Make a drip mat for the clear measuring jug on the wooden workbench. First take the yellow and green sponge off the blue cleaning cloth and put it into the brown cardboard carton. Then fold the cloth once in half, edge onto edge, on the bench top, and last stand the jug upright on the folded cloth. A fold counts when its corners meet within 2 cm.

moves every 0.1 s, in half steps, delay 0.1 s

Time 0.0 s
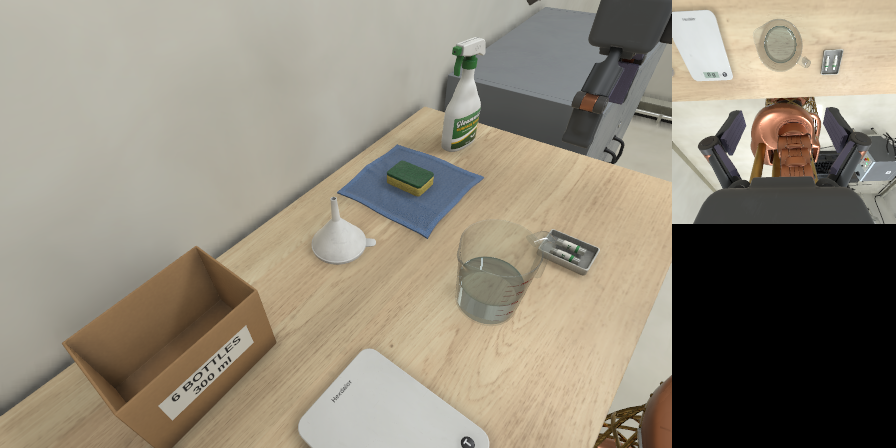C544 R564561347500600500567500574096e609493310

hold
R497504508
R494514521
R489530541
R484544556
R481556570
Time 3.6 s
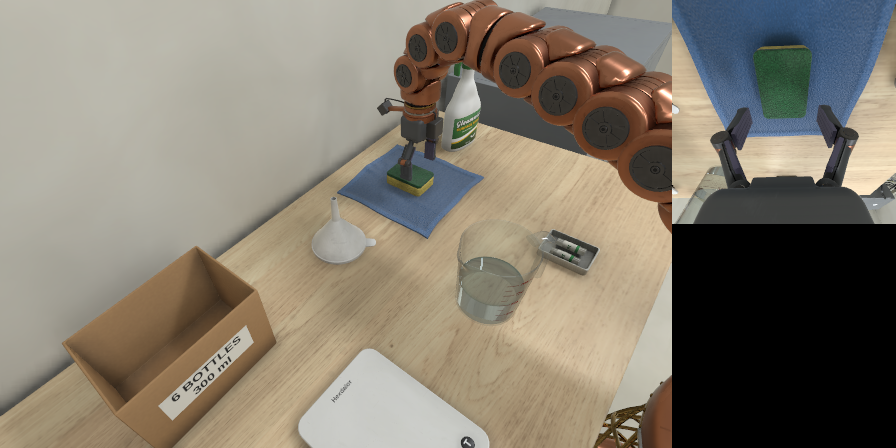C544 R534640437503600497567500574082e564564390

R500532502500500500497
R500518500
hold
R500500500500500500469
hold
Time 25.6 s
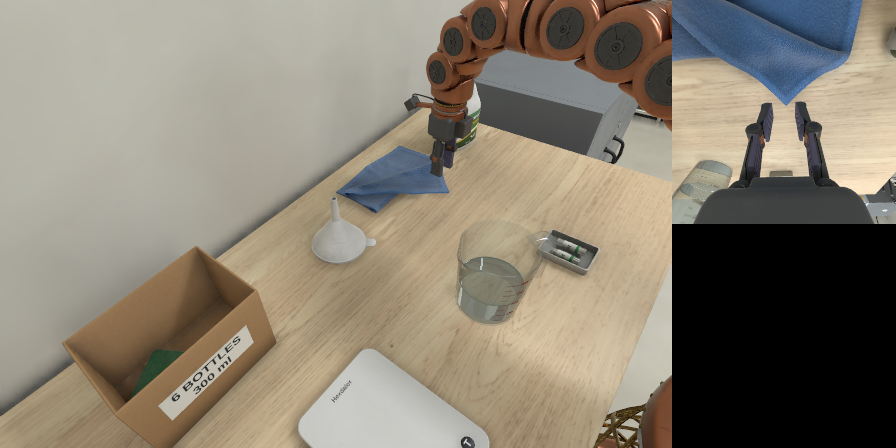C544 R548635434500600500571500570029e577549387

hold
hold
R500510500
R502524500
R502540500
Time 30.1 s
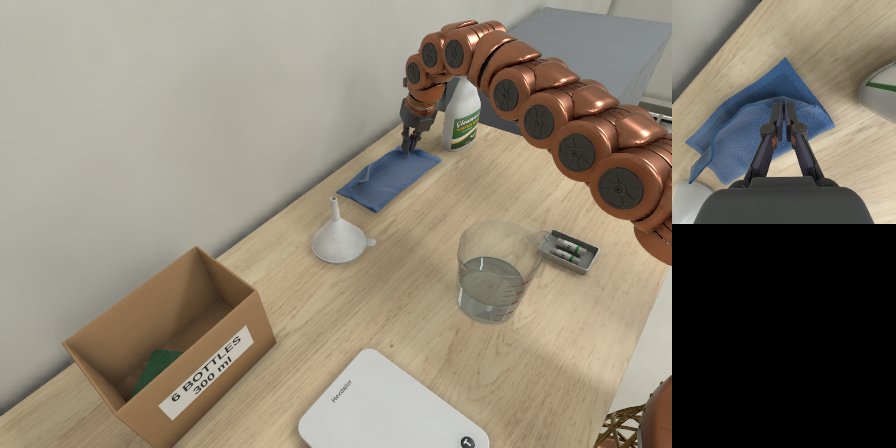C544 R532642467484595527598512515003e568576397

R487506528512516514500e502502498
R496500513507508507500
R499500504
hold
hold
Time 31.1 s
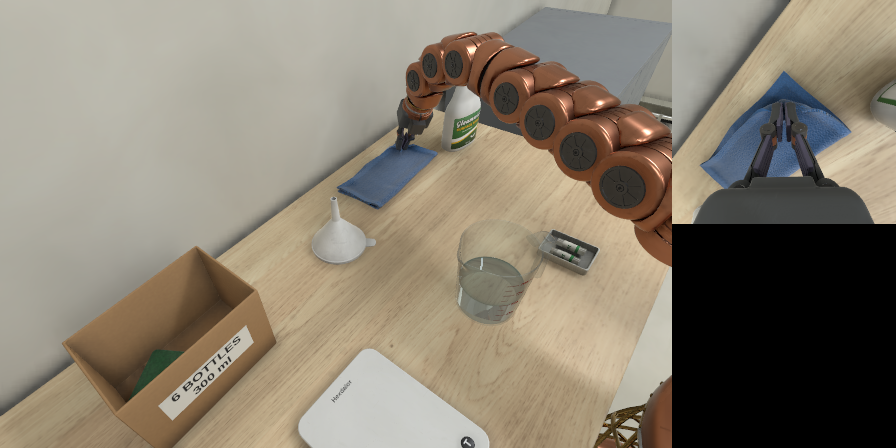C544 R530643471480592534598518509003e568577397

hold
R500500500500500500526
hold
hold
hold
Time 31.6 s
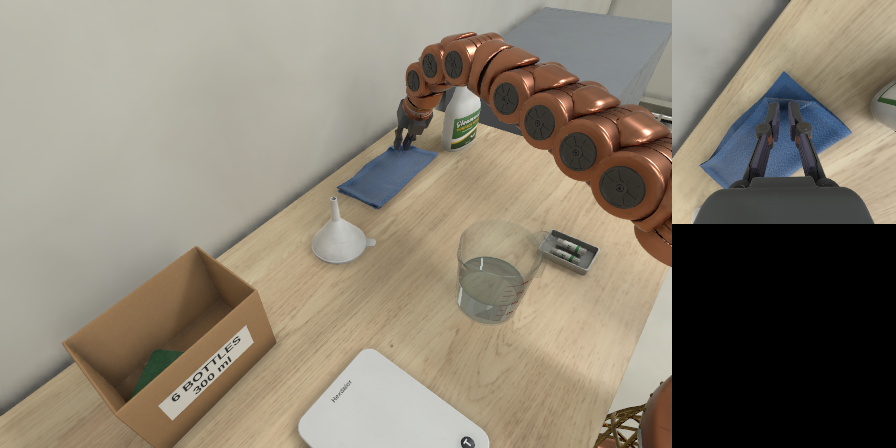C544 R530643471480592534598518509019e568577397

hold
hold
hold
hold
R500488500
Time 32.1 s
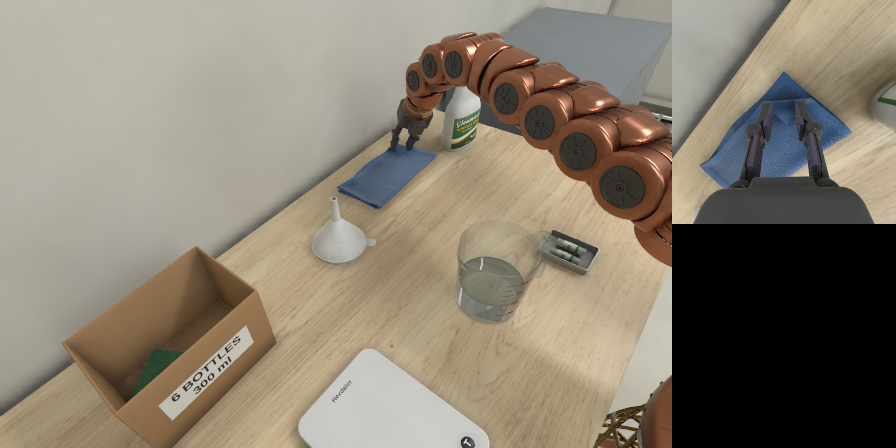C544 R530643471480592534598518509029e568577397

R500474500
R500458500
R500450500
R500454500
R500466500
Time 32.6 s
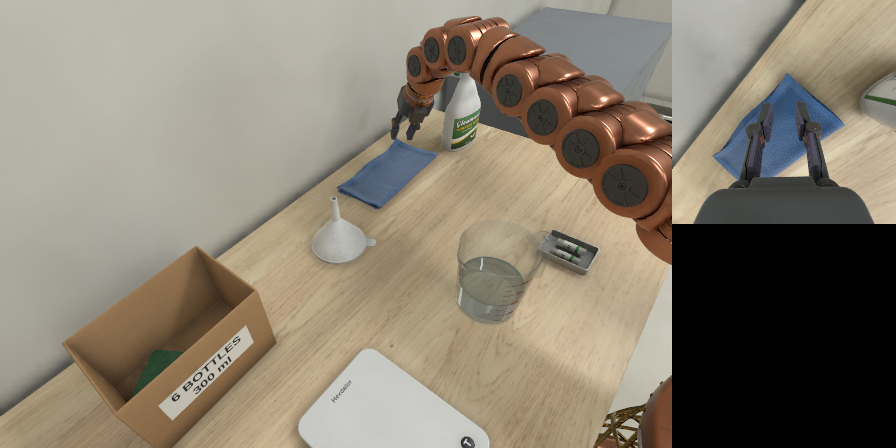C544 R530633471480592534598518509029e568573396

R500484500
hold
hold
hold
hold
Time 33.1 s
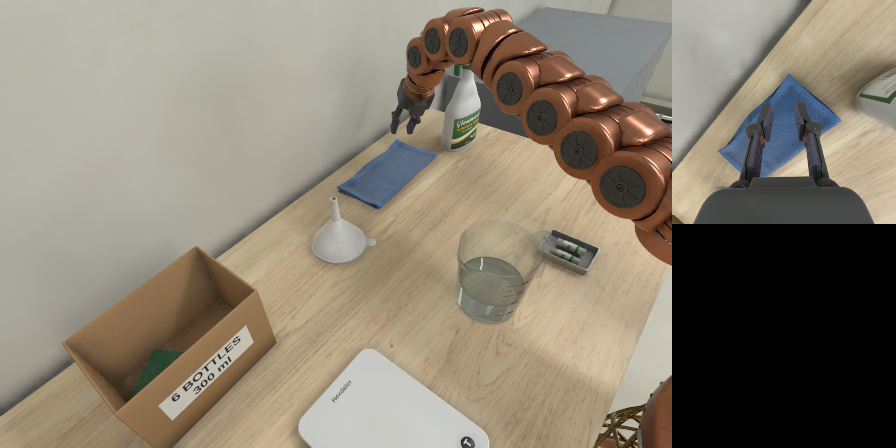C544 R530631471480592534598518509029e568572396

R504492487500502500500
R510486469498506500505
R511480449498508500500e506432456
R513478441498508500500e511430451
R516476434498508498503e517430450
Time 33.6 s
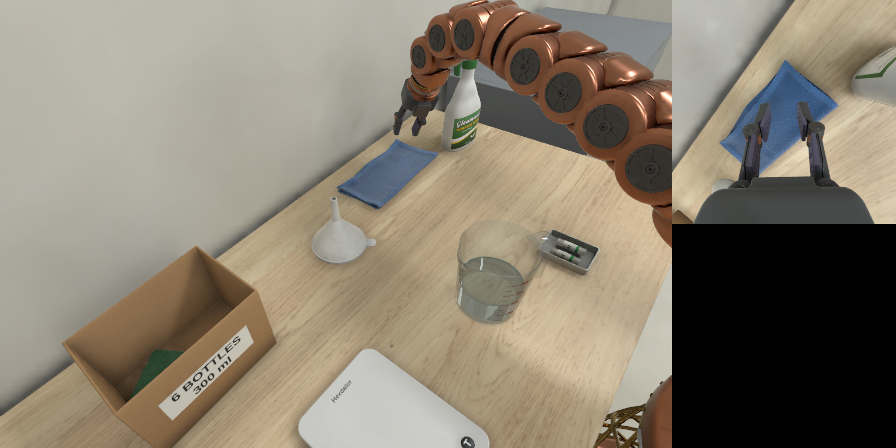C544 R532628462482592534598518504034e570559388

R519474428496510497500e525430452
R519472420496510497503
R522468415494512497500
R523466409494514497500
R526466405494514497503
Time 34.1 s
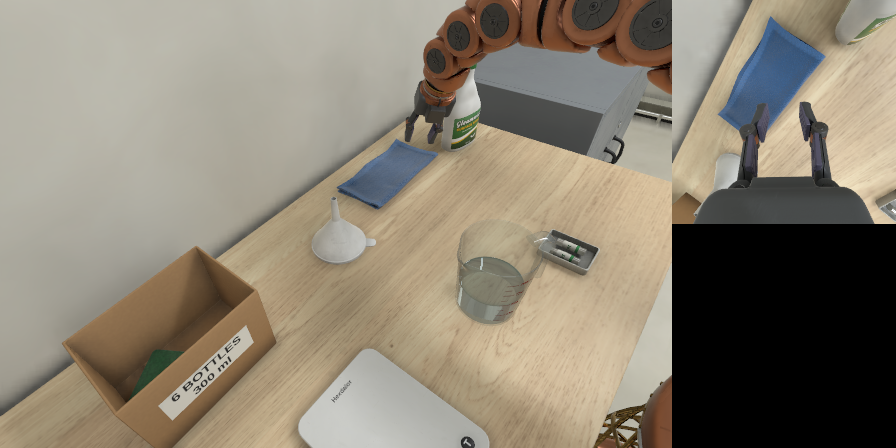C544 R537620441486593533598517494040e579540375

R529468398494514497500
R527468395494516497500
R530468394494516497500
R530470394494516497503
R529470396494516497500
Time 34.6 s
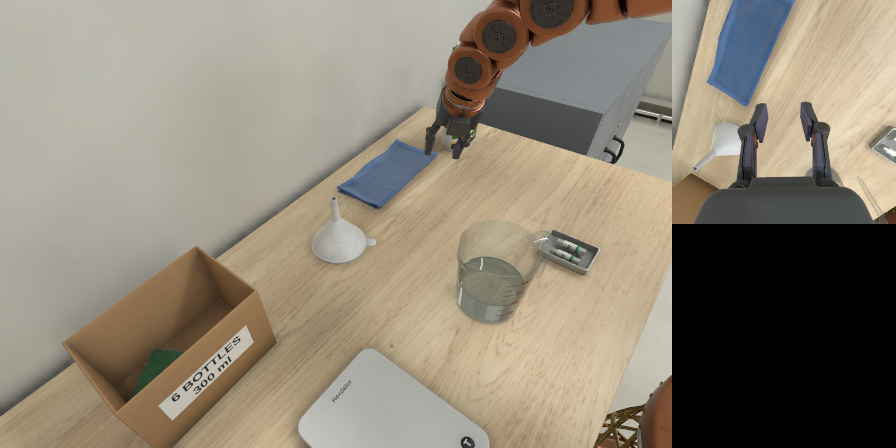C544 R544612413492594533597515481046e587523357

R528472393492518497500
R530474392492518497500
R528472393494516497500
R528478391494516497500
R528476393496516497500e521470418
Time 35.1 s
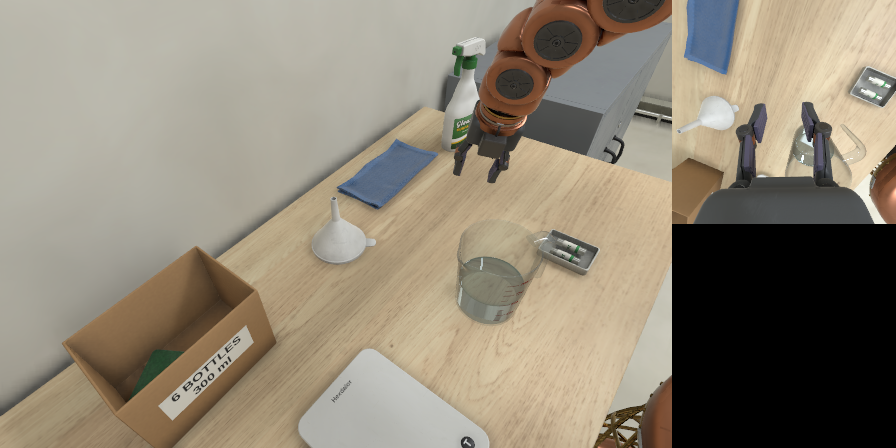C544 R552605385497595531593513467046e592512334

R528480391495516495500e521474420
R526482391496518497500e517478418
R526492389496518497500
R528498393496516497500
R524504401495516495500
